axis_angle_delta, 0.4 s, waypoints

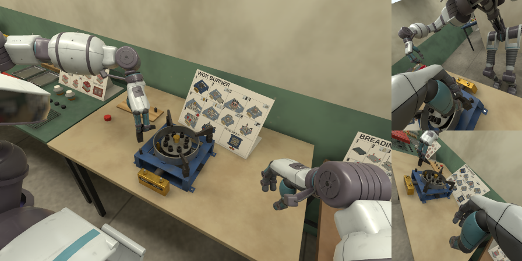R 504 -428 241, -1 -1 -100, 82 58 -1, 36, tips 21 30 153, 34 86 154, 9 87 154. L 575 105 200, -3 -2 -100, 53 85 -4, 5, tips 21 -45 153, 34 -69 154, 9 -70 154. Base. Camera 102 -351 768, 67 30 -68, 46 -88 6

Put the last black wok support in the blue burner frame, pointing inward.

right position: 0.0 0.0 0.0; gripper: 3.6; thumb: 0.0 0.0 0.0; index: 0.0 -0.1 0.0
left position: -1.6 -1.6 0.0; rotation: 0.02 0.01 -1.00 11.7; gripper: 0.0; thumb: 0.2 -1.7 -0.6; index: -0.2 1.0 -0.4; middle: -0.1 0.9 -0.4
base: 0.0 0.0 0.0
